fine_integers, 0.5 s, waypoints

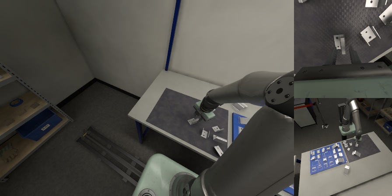R 433 41 71, 0 1 -100, -66 -75 -1, 34. Base. Camera -1 186 660, 56 30 -77, 47 -88 0
43346,4133,7113,-29336,11067,-14,3419,0,0,0

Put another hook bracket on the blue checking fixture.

43412,4135,3778,-29340,11069,1,3419,-4,-3,0
